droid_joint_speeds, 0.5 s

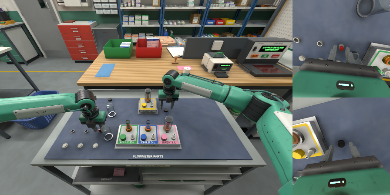R joints 79 29 -85 85 81 -89 57, 647 -126 45, -2 0 -100, -1 -100 0, 52. L joints 90 56 -104 120 -97 78 -116, 490 252 37, 1 0 -100, -1 -100 0, 29. Torso joints 570. Base. Head 0 41. Camera 140 1 569, 75 0 -66, 0 -100 0

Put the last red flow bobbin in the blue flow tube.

[0.00, 0.00, 0.00, 0.00, 0.00, 0.00, 0.00, 0.52, 0.00, -0.01, -0.01, 0.00, -0.01, 0.01, 0.01, 0.92, 0.000, 0.000, 0.000, 0.000, 0.00, 0.00]
